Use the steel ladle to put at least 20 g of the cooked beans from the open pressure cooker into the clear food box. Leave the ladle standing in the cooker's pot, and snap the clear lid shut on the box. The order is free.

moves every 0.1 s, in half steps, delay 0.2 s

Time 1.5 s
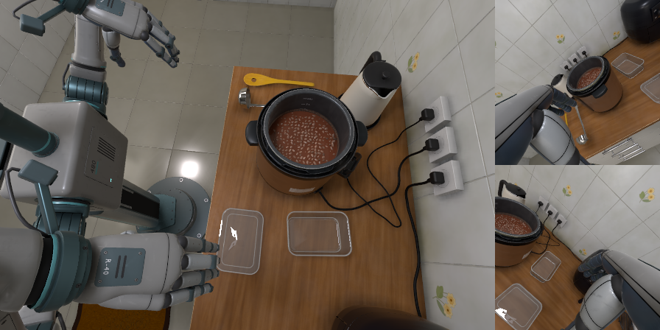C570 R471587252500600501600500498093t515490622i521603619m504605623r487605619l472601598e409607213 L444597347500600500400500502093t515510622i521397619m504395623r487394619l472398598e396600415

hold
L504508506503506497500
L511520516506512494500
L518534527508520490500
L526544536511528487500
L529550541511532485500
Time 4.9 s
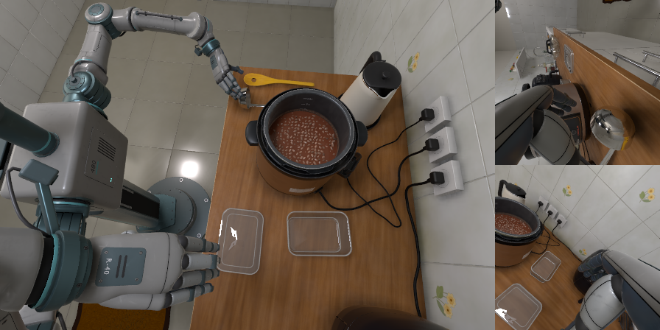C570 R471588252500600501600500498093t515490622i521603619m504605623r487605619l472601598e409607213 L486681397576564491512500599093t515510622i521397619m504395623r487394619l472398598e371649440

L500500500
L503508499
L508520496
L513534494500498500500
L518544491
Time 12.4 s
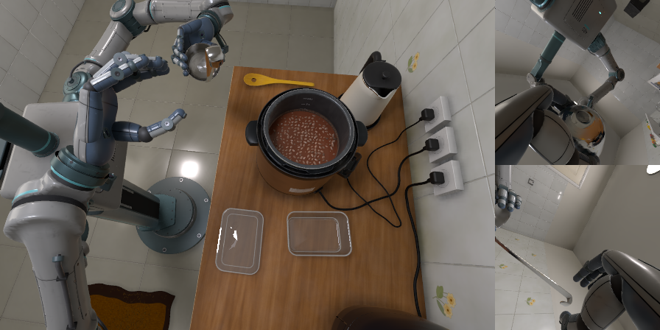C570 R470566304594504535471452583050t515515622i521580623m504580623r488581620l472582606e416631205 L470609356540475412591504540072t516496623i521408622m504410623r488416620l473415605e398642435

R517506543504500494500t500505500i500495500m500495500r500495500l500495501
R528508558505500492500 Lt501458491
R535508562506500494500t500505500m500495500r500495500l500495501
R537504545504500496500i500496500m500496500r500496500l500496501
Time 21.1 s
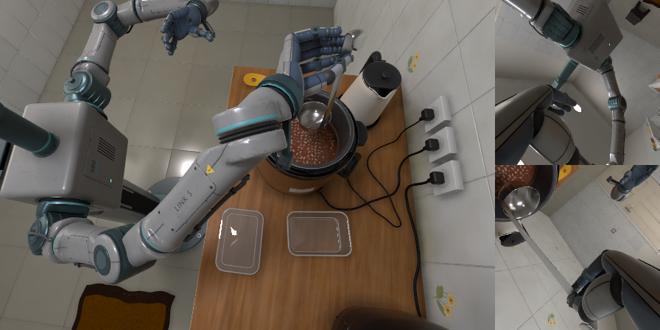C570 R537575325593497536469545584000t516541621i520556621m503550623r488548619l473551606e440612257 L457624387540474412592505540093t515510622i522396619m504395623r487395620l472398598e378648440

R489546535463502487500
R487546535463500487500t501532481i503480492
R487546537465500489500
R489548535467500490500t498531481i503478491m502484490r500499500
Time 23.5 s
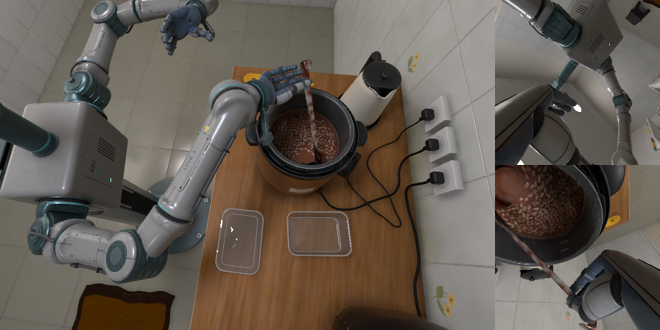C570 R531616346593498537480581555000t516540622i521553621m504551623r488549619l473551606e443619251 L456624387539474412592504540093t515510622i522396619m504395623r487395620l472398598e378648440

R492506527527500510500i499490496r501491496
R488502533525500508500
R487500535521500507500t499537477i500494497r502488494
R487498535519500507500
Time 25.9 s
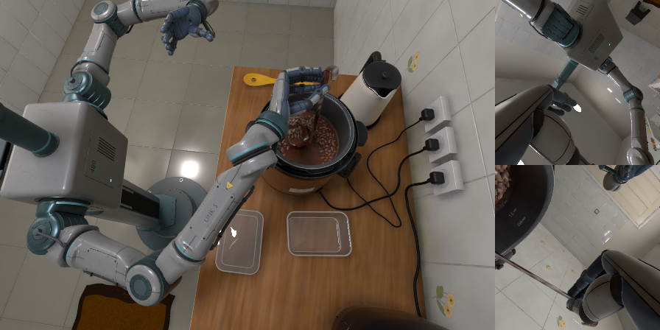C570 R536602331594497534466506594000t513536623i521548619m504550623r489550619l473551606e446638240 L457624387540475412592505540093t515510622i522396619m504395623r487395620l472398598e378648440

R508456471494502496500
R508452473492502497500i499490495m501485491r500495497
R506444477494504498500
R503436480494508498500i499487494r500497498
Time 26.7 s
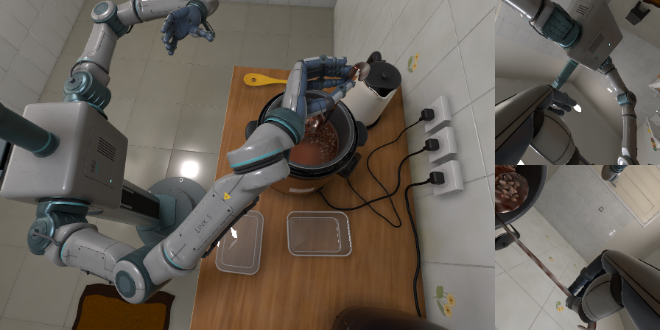C570 R539580320596497529471514595000t516537623i525550620m504549623r489547617l473551606e443623246 L457624387540474412592505540093t515510622i522396619m504395623r487395620l472398598e378648440

R500476494500504500500
hold
hold
hold
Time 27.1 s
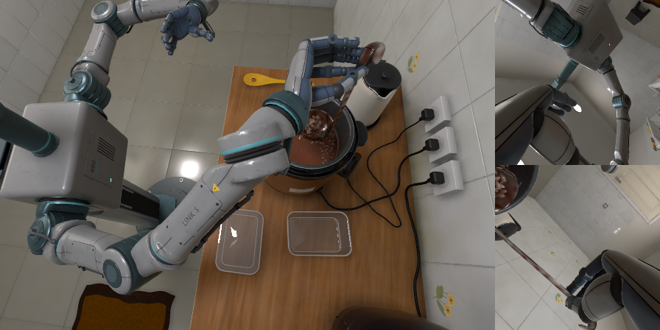C570 R539572318596497526475515596000t516537623i525550620m504549623r488547617l473551606e442618248 L457624387540474412592505540093t515510622i522396619m504395623r487395620l472398598e378648440

Rt505539477i495487494r500497498
hold
hold
Ri501486494r501499499
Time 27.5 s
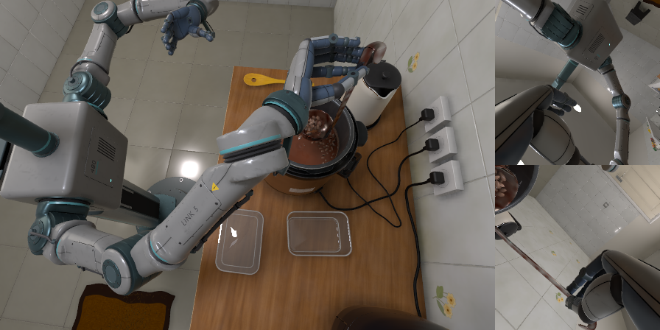C570 R539572318597496526475515596000t515538623i521551620m504550623r488547617l473551606e442618248 L457624387540474412592505540093t515510622i522396619m504395623r487395620l472398598e378648440

Rt505536478r500503502
hold
Rt504536478i501482492r500502501
Rt503536478r500498499
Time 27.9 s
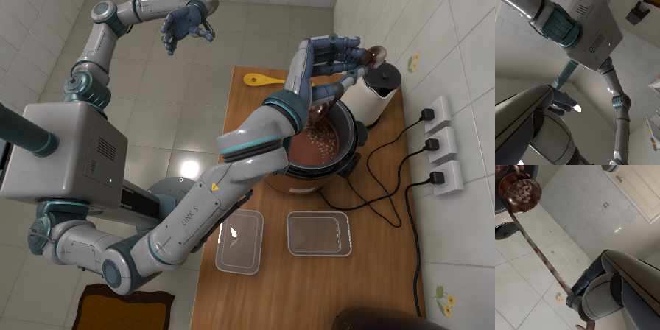C570 R539572318597496526475515596000t516539623i519553620m504550623r489547617l473551606e442618248 L457624387540474412592505540093t515510622i522396619m504395623r487395620l472398598e378648440

hold
hold
hold
hold
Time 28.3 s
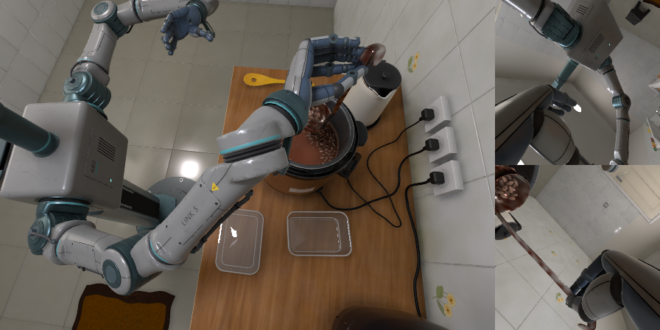C570 R539572318597496526475515596000t516539623i521553620m504550623r488548617l473551606e442618248 L457624387540474412592505540093t515510622i522396619m504395623r487395620l472398598e378648440

hold
hold
hold
hold
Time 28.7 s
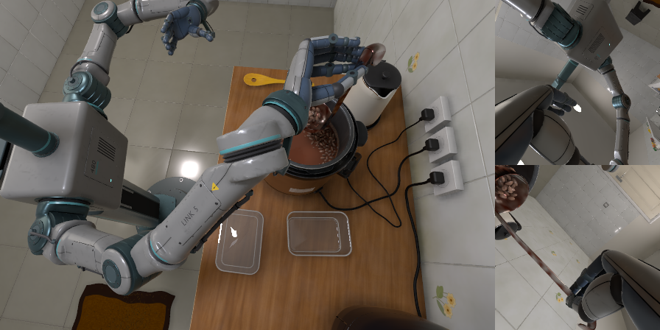C570 R539572318597496526475515596000t516539623i521553620m504550623r488548617l473551606e442618248 L457624387540474412592505540093t515510622i522396619m504395623r487395620l472398598e378648440

hold
hold
Rt502535478i499482491m501485491r501497499
hold
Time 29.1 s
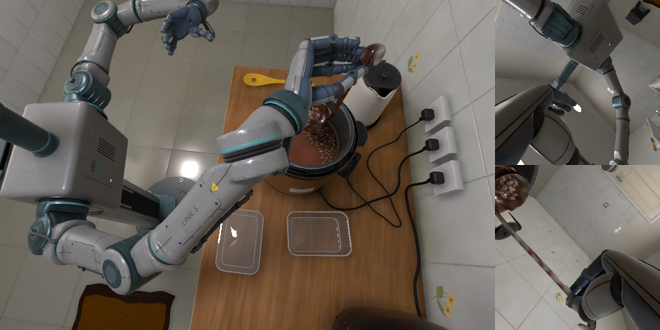C570 R539572318597496526475515596000t516539623i521553620m504550623r488548617l473551606e442618248 L457624387540474412592505540093t515510622i522396619m504395623r487395620l472398598e378648440

hold
hold
hold
hold
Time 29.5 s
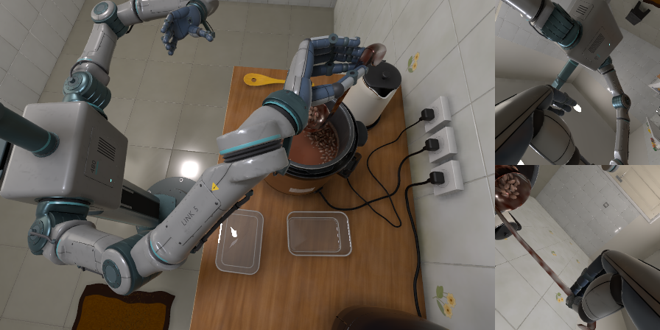C570 R539572318597496526475515596000t516539622i520553620m504550623r489547617l473551606e442618248 L457624387540474412592505540093t515510622i522396619m504395623r487395620l472398598e378648440

hold
hold
hold
hold
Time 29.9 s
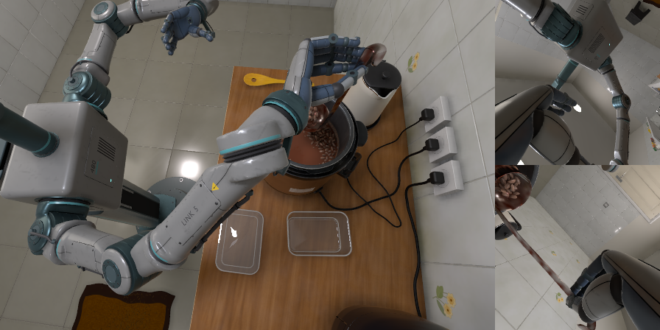C570 R539572318597496526475515596000t516539622i520552620m504550623r489547617l473551606e442618248 L457624387540474412592505540093t515510622i522396619m504395623r487395620l472398598e378648440

hold
Rt501535479i500482492m501486492r500497498
hold
hold
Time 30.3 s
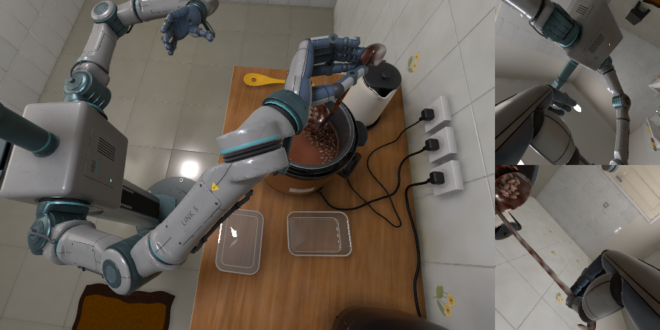C570 R539572318597496526475515596000t516539622i520552620m504550623r489547617l473551606e442618248 L457624387540474412592505540093t515510622i522396619m504395623r487395620l472398598e378648440

hold
hold
hold
hold
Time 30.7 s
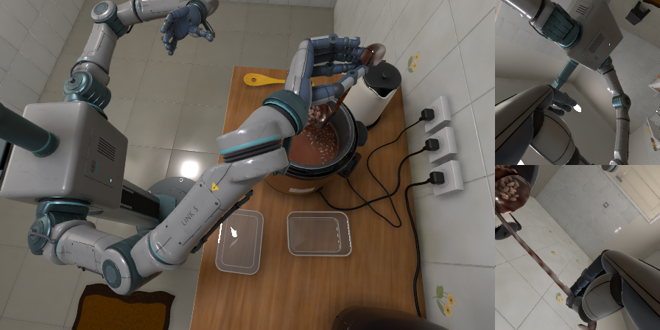C570 R539572318597496526475515596000t516539622i520552620m504550623r488547617l473551606e442618248 L457624387540474412592505540093t515510622i522396619m504395623r487395620l472398598e378648440

hold
hold
hold
hold
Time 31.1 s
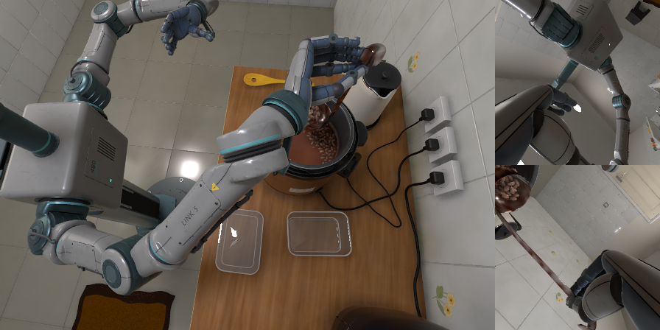C570 R539572318597497526475515596000t516539622i520552620m504550623r488547617l473551606e442618248 L457624387540474412592505540093t515510622i522396619m504395623r487395620l472398598e378648440

hold
hold
Rt501535480i500481491m501487493
hold
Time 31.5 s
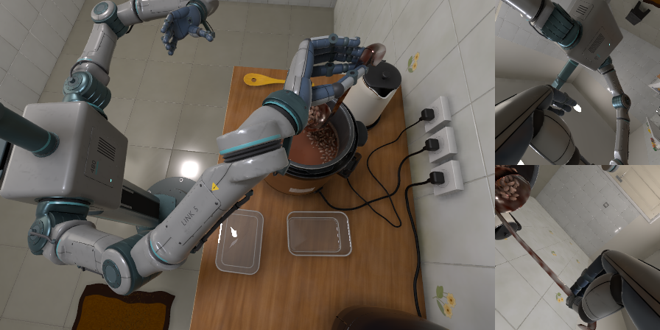C570 R539572318597497526475515596000t516539622i520552620m504550623r488547617l473551606e442618248 L457624387540474412592505540093t515510622i522396619m504395623r487395620l472398598e378648440

R500498496
R501496486
R500496474500502500500
R499494462
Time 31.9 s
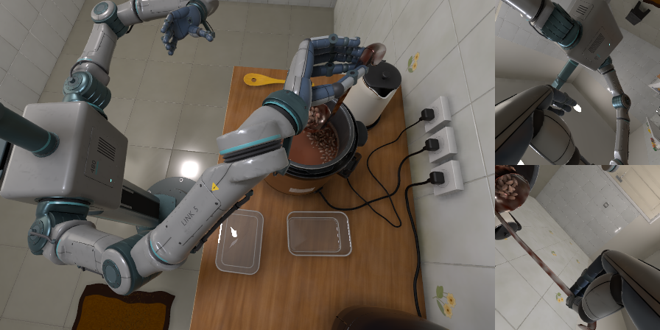C570 R539572318597497526475515596000t516539623i520552620m505550623r488547617l473551606e442618248 L457624387540474412592505540093t515510622i522396619m504395623r487395620l472398598e378648440

R498494450498502500500
R500494442498502500500
R503494434
R505494425498502500500
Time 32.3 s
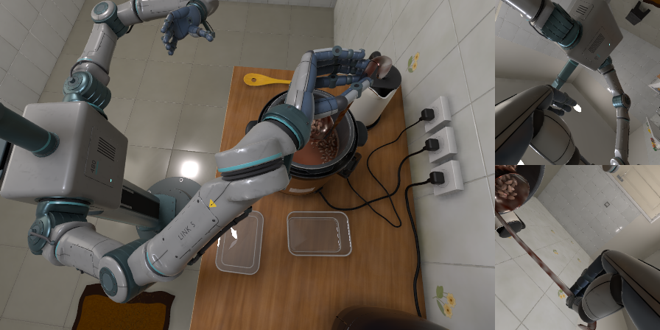C570 R539571309597497525476516596000t516539623i520552620m505550623r488547617l473551606e440618243 L457624387540474412592505540093t515510622i522396619m504395623r487395620l472398598e378648440

R504494421
R504492419498500498500t500535480m501488494r501496498
R504494421498500498500
R504496423496502500500
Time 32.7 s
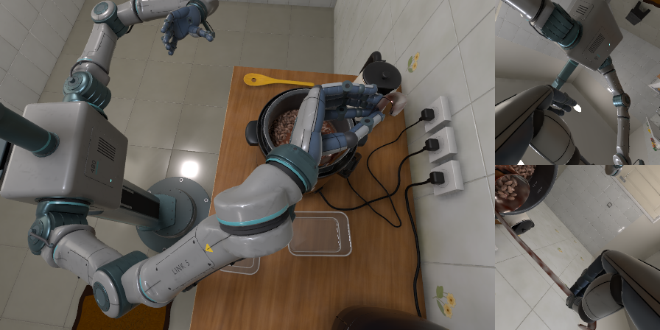C570 R540570295597497524477517596000t516539623i520552620m505550623r488547617l473551606e439619238 L457624387540474412592505540093t515510622i522396619m504395623r487395620l472398598e378648440

R507504429496500500500i500481491m503487493
R509516437494498498500
R512536451488496497500
R518556469484492495500m500489494r500497498
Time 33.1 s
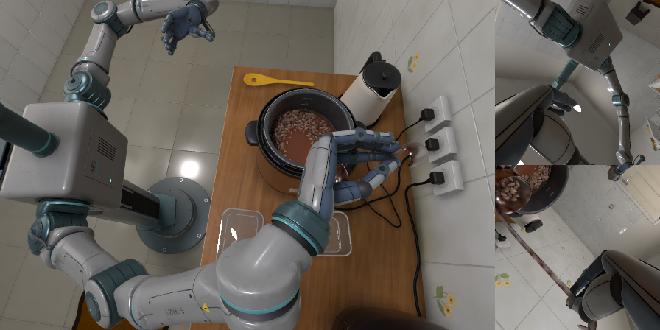C570 R542570276597496524477521595000t515539623i520552620m503550623r489547616l473551606e437618235 L457624387540474412592504540093t515510622i522396619m504395623r487395620l472398598e378648440

R521572480479488493500
R521580488477486494500
R520582493477486494500m497490495
R518582495477486494500
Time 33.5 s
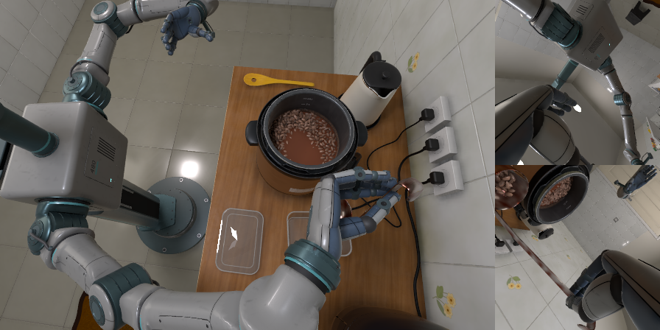C570 R546583270595495531472534590000t516538623i521552620m508550624r488547616l473551606e438623233 L457624387540475412592505540093t515510622i522396619m504395623r487395620l472398598e378648440

R512574497477486492500
R502566504475484488500
R491556511475484486500m497489494
R479546518473482486500
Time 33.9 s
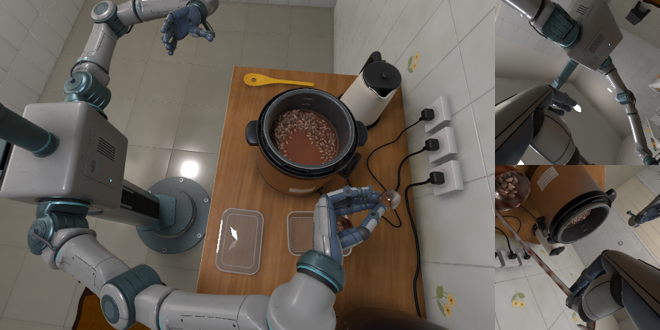C570 R549599269591496541466549581000t516538623i521552620m508550624r488546616l473551606e440627232 L457624387540475412592505540093t515510622i522396619m504395623r487395620l472398598e378648440

R473538520473482484500
R472536524473482482500
R472538524473480482500
R472538524473480482500
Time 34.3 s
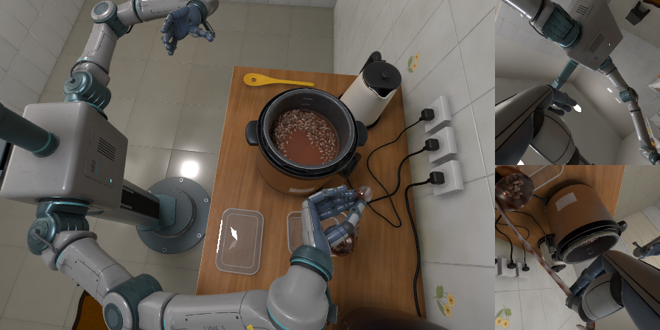C570 R544611274583494555464570562000t516539623i521552620m508550624r489545615l473551606e438633225 L457624387539474412592504540093t515510622i522396619m504395623r487395620l472398598e378648440

R472536522473480482500
R472536522473480482500i499480490m497488494r500500501
R471536520475480482500m497489494r499505503
R469538516476480480500
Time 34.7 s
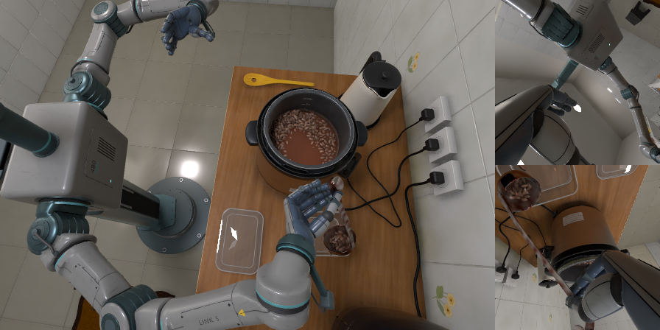C570 R538619279574495567468585541000t517539623i520553620m508550623r489544615l473551606e435636221 L457624387540474412592505540093t515510622i522396619m504395623r487395620l472398598e378648440

R467540510478478480500m499490495r500502501
R462540503480478477500
R462540497482476477500
R459542493482476475500i499477489m500492496
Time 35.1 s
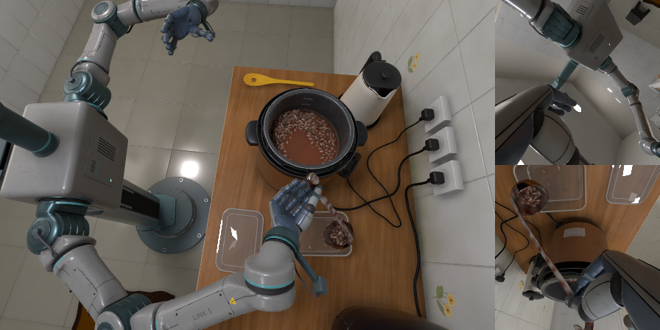C570 R530628283562497579477595522000t517540623i520554621m505549623r488548617l473551606e431640215 L457624387540474412592505540093t515510622i522396619m504395623r487395620l472398598e378648440

R459544493482476475500
R459544493482474475500
R461540493484476477500t497533481i499476488m502495497
R467532494489482483500
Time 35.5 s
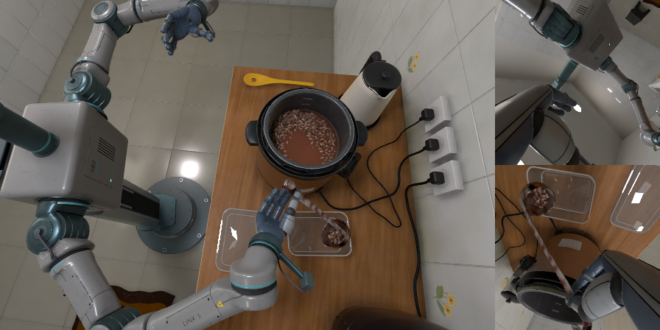C570 R521637282546498589492599507000t518540623i520555621m503548623r489547617l473551606e425644208 L457624387540475412592504540093t515510622i522396619m504395623r487395620l472398598e378648440

R478520498491488489500
R492508499495494492500
R498502500t495532481i499475488
hold
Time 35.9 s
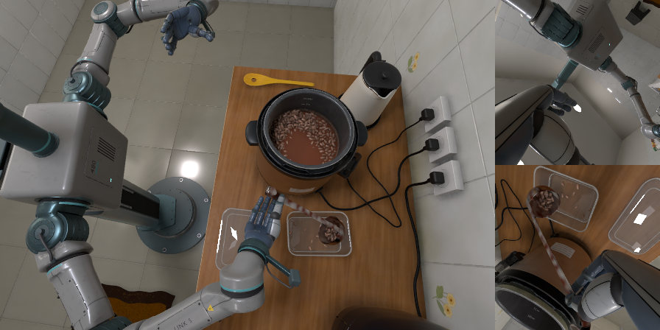C570 R514643281535500594504600499000t519540623i520555621m505548623r489547617l473551606e421646205 L457624387540475412592504540093t515510622i522396619m504395623r487395620l472398598e378648440

hold
hold
hold
Rt493532481
